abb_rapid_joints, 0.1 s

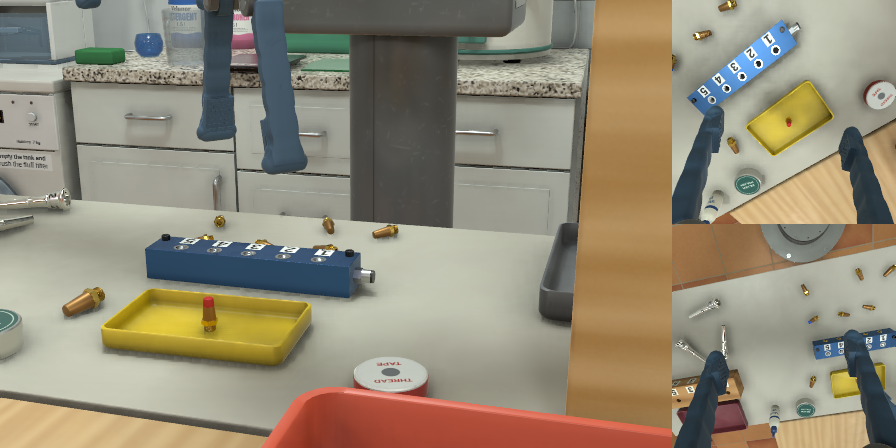R joints 103 50 -81 129 -115 123 -142, 373 -183 252, 0 0 -100, 0 100 0, 124. L joints 85 13 -78 79 -141 124 157, 572 10 152, 0 1 -100, 70 72 0, 124. Camera 1220 293 300, -91 -29 -30, -30 95 -1
T_ROB_R: MoveAbsJ [102.5,49.9,-80.8,128.6,-114.5,123.3,-141.8], vmax, fine, tool0;
T_ROB_R: g_MoveTo 124.0;
T_ROB_L: MoveAbsJ [84.7,12.7,-77.8,78.5,-140.9,124.4,157.0], vmax, fine, tool0;
T_ROB_L: g_MoveTo 123.8;

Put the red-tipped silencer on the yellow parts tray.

Stop;
